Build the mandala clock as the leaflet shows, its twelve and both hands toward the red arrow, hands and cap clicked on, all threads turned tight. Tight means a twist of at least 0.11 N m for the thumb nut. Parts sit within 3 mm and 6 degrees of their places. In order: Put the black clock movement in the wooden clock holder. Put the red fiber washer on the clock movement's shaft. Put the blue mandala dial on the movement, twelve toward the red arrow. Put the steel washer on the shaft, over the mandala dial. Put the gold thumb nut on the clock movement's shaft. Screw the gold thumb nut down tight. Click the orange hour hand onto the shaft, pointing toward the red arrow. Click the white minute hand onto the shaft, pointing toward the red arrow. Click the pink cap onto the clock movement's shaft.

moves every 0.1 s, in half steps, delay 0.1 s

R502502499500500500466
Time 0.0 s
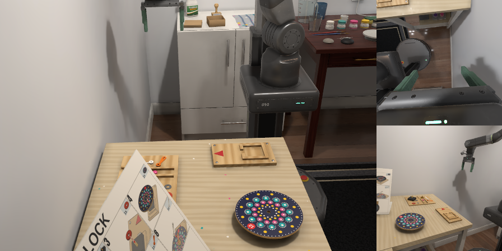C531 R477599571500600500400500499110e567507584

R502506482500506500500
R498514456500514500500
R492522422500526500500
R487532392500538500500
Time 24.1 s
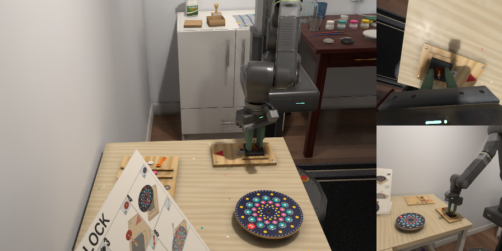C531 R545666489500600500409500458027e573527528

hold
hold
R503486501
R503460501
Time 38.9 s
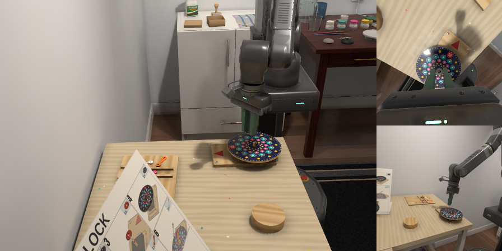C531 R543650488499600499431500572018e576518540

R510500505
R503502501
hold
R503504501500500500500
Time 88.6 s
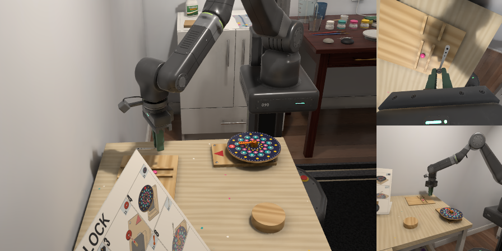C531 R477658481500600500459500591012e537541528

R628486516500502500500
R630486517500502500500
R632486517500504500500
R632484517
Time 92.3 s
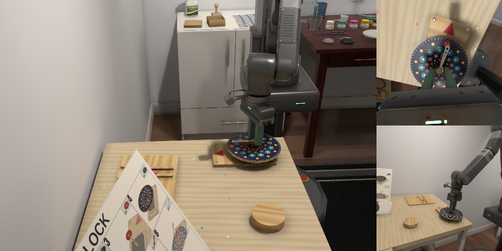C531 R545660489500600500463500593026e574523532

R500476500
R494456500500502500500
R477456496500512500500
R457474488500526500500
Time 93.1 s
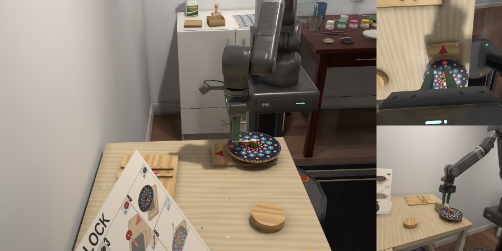C531 R526653484501600500507500600026e567523534

R387518468501598502500
R387516468498598501500
R386516468499600503500
R386518468501600502500
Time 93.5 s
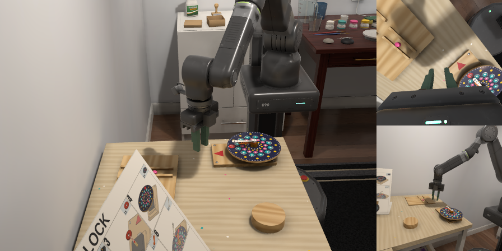C531 R501656476501600500572499570026e553533527

R385518466500594500500
R387516468498586501500
R410512476499564503500
R441510484499540503500
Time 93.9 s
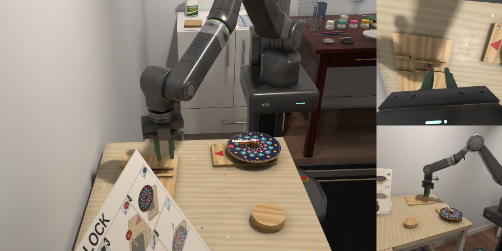C531 R476660469501600500599499511026e538547521

R473504491499518503500
hold
hold
R503500503500500500500
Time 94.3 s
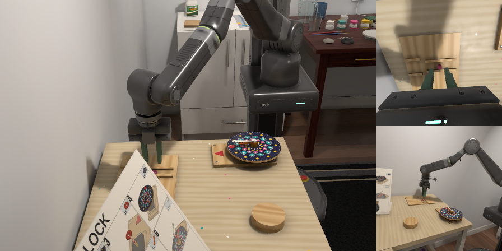C531 R471661467500600500600500498026e533552520

hold
hold
R504518500500502500500
R504534500
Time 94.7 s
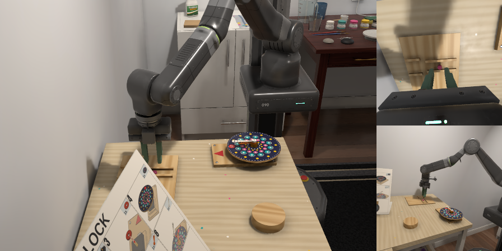C531 R471661467500600500600500498026e533552520

R504536500500502500500
R503528503
R503524503
R503522503
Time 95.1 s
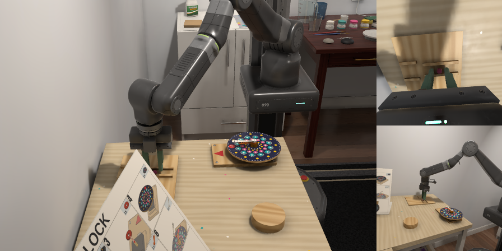C531 R471668467501600500600499497026e532556518

hold
hold
R503500501
R503502501500500500474
hold
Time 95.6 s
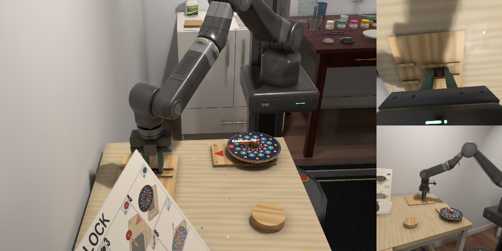C531 R471670467501600500600499497026e532557517

hold
hold
hold
hold
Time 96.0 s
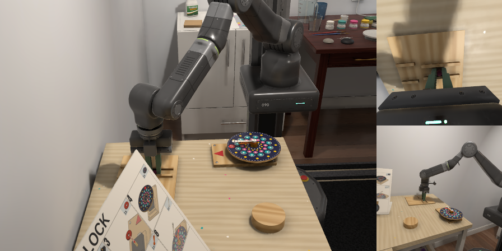C531 R471670467501600500600499497013e532557517

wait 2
R503474503
R508448504
R522436509
R544444514501496502500
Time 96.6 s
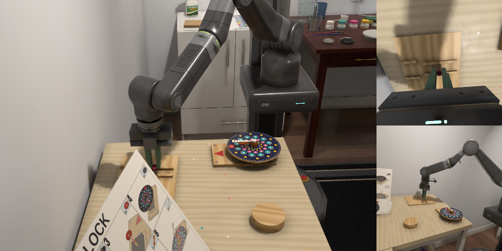C531 R472663468501600500600499497013e533554519

R567460520501476502500
R588478525500454500500
R606486533499442498500
R621486538500436500500
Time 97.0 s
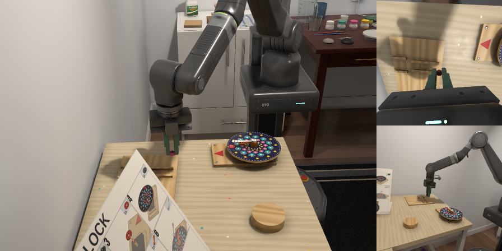C531 R487656472500600500598500519013e542542523

R626484540500434500500
R626484540502432499500
R626484540502434499500
R627486538500436500500
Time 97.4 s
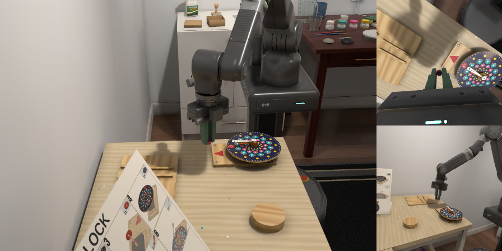C531 R513653480499600500577500564013e557529530

R626486538499440498500
R617486537501446497500
R592490529502460499500
R563494519500476500500
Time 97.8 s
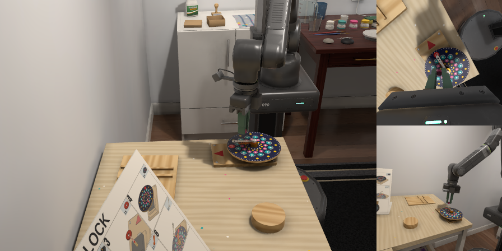C531 R540649488499600500542500591013e574519539

R531498510499490498500
R512498504
hold
hold
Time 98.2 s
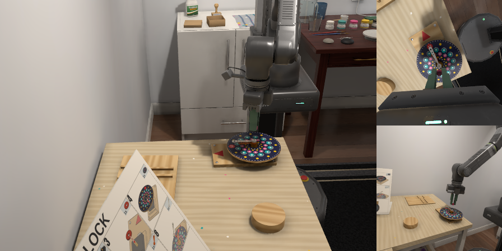C531 R544649489500600500538500593013e575518541

R503522501
R501540502
R501540502
R503528503
